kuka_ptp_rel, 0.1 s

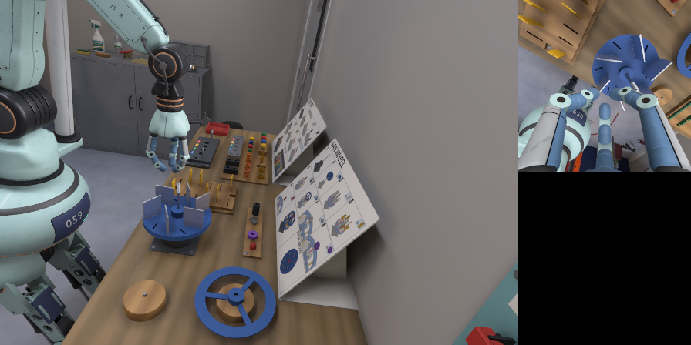R joints -5 1 125 -1 48 87, 347 27 203, 0 -1 -100, 14 -99 1, 19, tips 0 -18 147, 14 9 146, -15 9 146. Torso joints 295. Base. Camera 607 -606 569, -4 88 -47, 98 12 14

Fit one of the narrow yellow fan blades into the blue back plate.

PTP_REL {A1 -3.34, A2 0.70, A3 0.82, A4 -0.71, A5 -1.35, A6 -8.31}
GRIP(18.7)
